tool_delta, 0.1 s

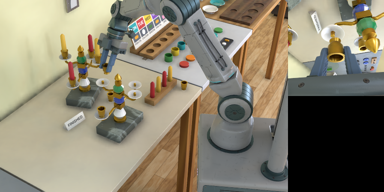R -153 892 1374, -31 89 -35, 75 0 -66, 28. Base. Camera 1153, 0 60 80, 100 1 0

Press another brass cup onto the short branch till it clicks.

R485494509499500497489 B500500500
